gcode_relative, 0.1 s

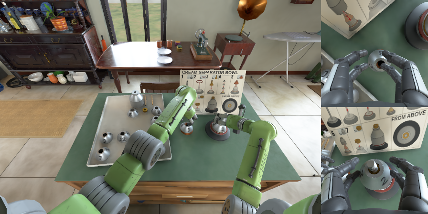R 591 -359 122, 77 14 -62, 2 -98 -19, 70, tips 18 -43 147, 18 43 147, -18 44 146, -18 -44 146. L 621 -163 73, 21 -18 -96, -65 -76 0, 32, tips 18 24 146, 18 -24 147, -18 -23 146, -18 24 146. Base. Camera 115 -3 703, 70 0 -72, 0 -100 0

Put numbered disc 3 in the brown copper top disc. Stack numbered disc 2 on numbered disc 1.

T1 G91 G1 X0.0 Y0.8 Z-2.1 A0.0 B0.0 C0.0 S70.5
T2 G91 G1 X-2.6 Y-1.2 Z4.1 A0.0 B0.0 C0.0 S31.5
T2 M100 (thumb) 0.0 -1.3 0.3
